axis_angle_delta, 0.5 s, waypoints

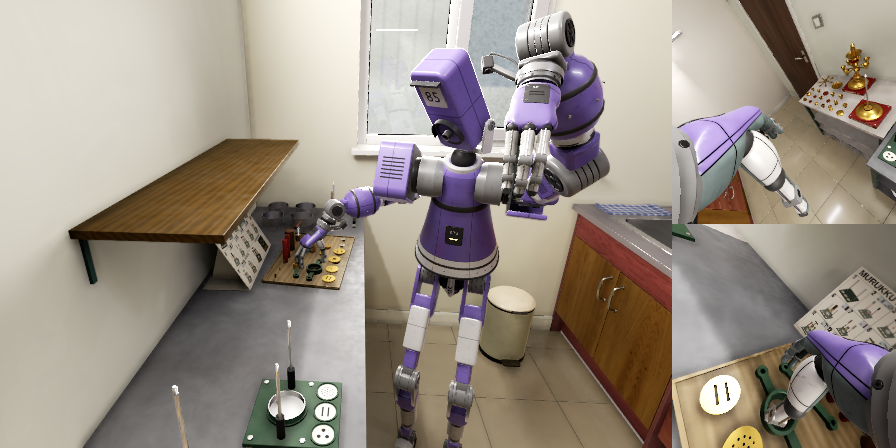R 22 -509 66, 0 2 -100, 74 -67 -2, 74, tips 15 3 124, 23 92 125, 6 91 125, -10 40 66. L 586 122 620, 0 0 -100, -100 0 0, 96, tips 15 12 123, 21 -106 124, 4 -106 125, -13 -107 122. Base. Camera 1240 104 783, -85 -36 -38, -39 92 0

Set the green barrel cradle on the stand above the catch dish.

right position: -3.3 -0.9 -1.2; rotation: -0.60 -0.29 -0.74 2.7; gripper: 7.4; thumb: 0.0 0.0 0.0; index: 0.0 0.0 0.0; middle: 0.0 0.0 0.0; ring: 0.0 0.0 -0.1
left position: 0.0 0.0 0.0
base: 0.0 0.0 0.0
